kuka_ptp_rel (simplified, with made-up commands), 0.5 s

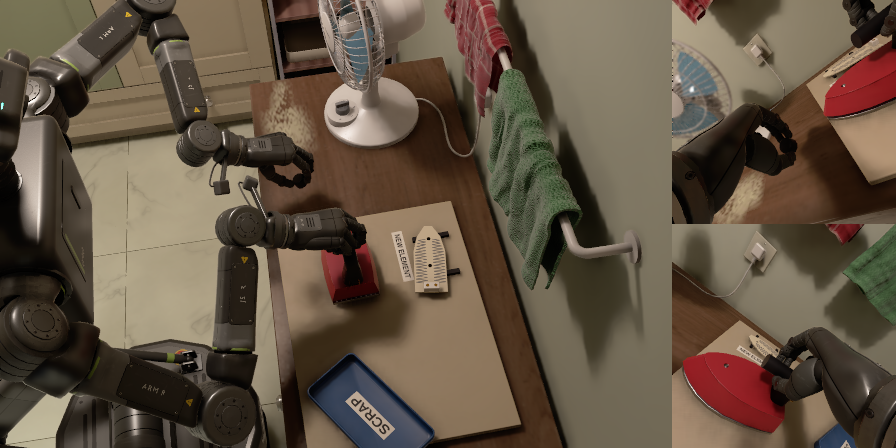R joints 46 15 -57 114 -7 -91 57, 517 -20 121, 42 0 -91, 91 1 42, 20, tips 16 28 124, 23 63 125, 7 63 125, -10 40 63, -21 40 56. L joints 92 53 -119 132 6 -75 105, 455 189 72, 37 1 -93, -93 -1 -37, 21, tips 15 -29 124, 24 -64 126, 6 -65 126, -10 -42 60, -21 -40 54. Torso joints 285. Camera 422 -836 1343, 6 58 -82, 98 -19 -6

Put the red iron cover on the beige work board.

R: PTP_REL {A1 4.29, A2 -0.44, A3 4.03, A4 2.15, A5 5.34, A6 -4.02, A7 -4.14}
R: GRIP(4.8)
R: SET_thumb({thumb_x -0.6, thumb_y 1.1, thumb_z -0.2})
R: SET_ring({ring_x 0.1, ring_y -0.1, ring_z -2.7})
R: SET_little({little_x 0.2, little_y 0.4, little_z -2.9})
L: GRIP(5.3)
L: SET_thumb({thumb_x 0.7, thumb_y -0.6, thumb_z -0.2})
L: SET_index({index_x 0.7, index_y 1.0, index_z 0.2})
L: SET_middle({middle_x 0.0, middle_y 0.8, middle_z -0.6})
L: SET_ring({ring_x 0.1, ring_y -0.8, ring_z -2.2})
L: SET_little({little_x -0.5, little_y -1.3, little_z -1.7})
